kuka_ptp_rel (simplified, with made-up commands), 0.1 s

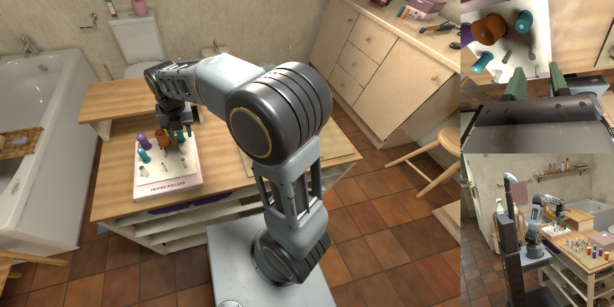R joints -30 17 99 1 65 28, 443 225 157, -1 1 -100, 3 -100 -1, 42. Torso joints 443. Base. Camera 11 152 620, 56 -12 -82, -20 -98 0

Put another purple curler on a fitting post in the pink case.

PTP_REL {A1 3.02, A2 -1.56, A3 2.42, A4 -0.01, A5 -0.85, A6 -3.02}
